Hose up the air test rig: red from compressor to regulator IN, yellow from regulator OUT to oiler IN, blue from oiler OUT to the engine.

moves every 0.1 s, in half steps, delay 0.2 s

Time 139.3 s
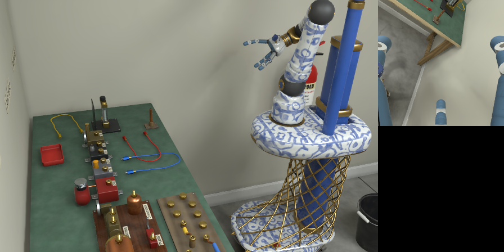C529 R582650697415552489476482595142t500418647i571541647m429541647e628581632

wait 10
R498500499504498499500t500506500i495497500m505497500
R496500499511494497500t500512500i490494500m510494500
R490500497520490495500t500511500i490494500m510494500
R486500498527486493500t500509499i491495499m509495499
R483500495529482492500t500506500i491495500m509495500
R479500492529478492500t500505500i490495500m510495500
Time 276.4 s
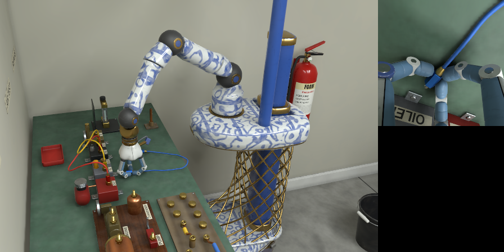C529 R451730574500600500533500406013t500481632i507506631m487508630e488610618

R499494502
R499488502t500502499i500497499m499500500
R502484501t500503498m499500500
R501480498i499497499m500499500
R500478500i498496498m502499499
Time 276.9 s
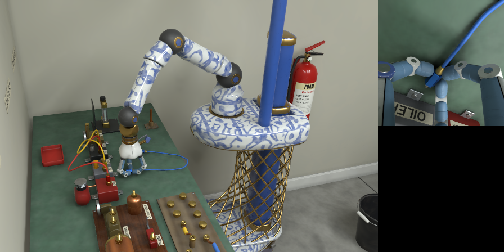C529 R451728574500600500533500406014t500481632i507505632m487508630e488609619

R500480500
R500484500t500505498i497495498m503498499
hold
R500496500
hold
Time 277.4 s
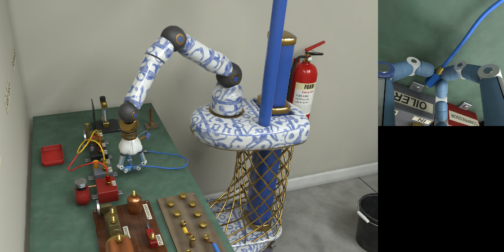C529 R451724574500600500533500406012t500481632i507505631m488508630e490607620

hold
R498494501498504501500
R497490503493510504500
R494482507488520507500
R492478508483526508500t500505497i499495498m500499500
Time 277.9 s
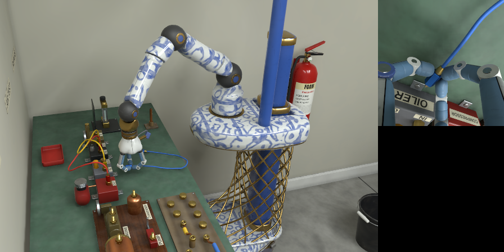C529 R451723574499600499531499405011t500481633i507505632m489507630e490606620

R489476509481530509500
R487478511481532509500
R487478511481532509500
R485480508479532509500
R485482508479532509500
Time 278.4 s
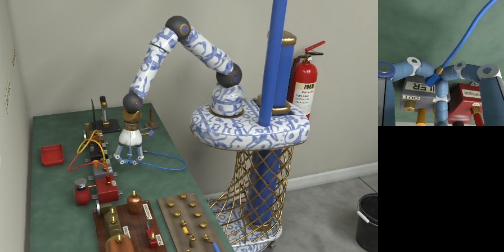C529 R448717576490598485508486401011t500481632i507505632m489507630e494599626

R485482508478532506500
R486482506478532506500
R486482506478530506500
R486484506478530504500
R486484506476530504500
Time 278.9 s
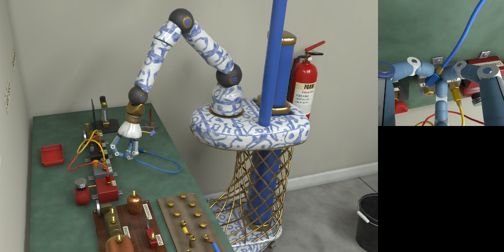C529 R444712577477593471482466408011t500481632i507505632m489507630e497593632

R486486506476530504500
R487486509476530504500
R487484509475532501500
R487484509475530501500
R487486511475530501500
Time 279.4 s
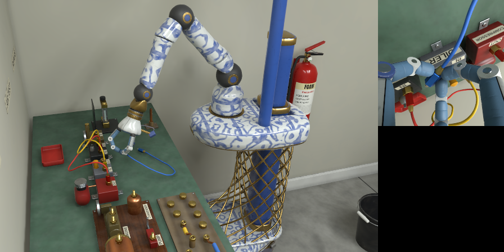C529 R440708579464584460460447425011t500481632i507505632m489507630e497591638

R487486511475528501500
R486486513475528501500
R486486515473530501500
R487486517473530501500
R486486519473528501500
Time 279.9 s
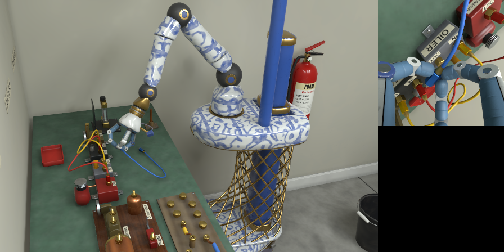C529 R436704582452574453443433452011t500481632i507505632m489507630e495591647

R486484521473528501500
R485486523473528499500
R485486525473528499500
R484486527473528501500t500506496m499499500
R484486529472528503500
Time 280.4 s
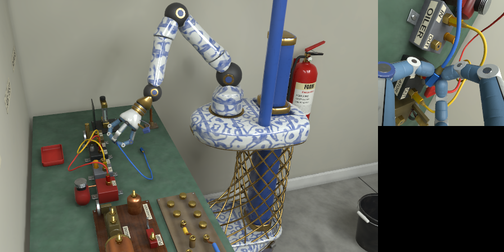C529 R432700587439563451435426486011t500481632i507505632m489507630e492593657

R485488531473528501500
R485486533473528501500
R485486533473528501500e487520538
R482488534472528503500
R481490538472528503500m500499500
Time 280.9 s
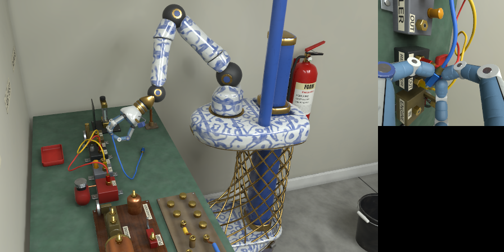C529 R428697594428552454435426517011t500481632i507505632m488507630e489597665

R483490539472526503500i498495498
R483490539472526505500
R481492540472526505500
R481492540472528505500
R481494540471528507500
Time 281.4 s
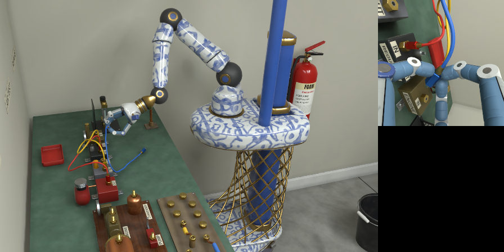C529 R422693605416538462447434553011t500482632i507505632m488508630e486603675

R481496540471526507500
R479498540471526507500t500506497i498494497
R477500539471526508500
R478504535470524510500m501498499
R478506535470524510500
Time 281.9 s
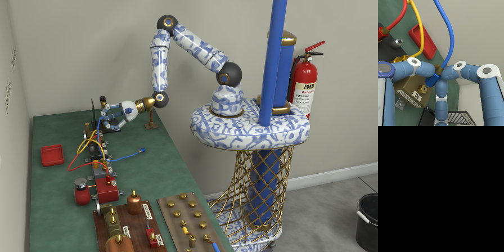C529 R417692616407526475465449579011t500482632i507505632m488508630e482612682

R476510533472524511500
R477514529472524511500
R477518525472524511500
R477522523472522513500
R476528518471522515500
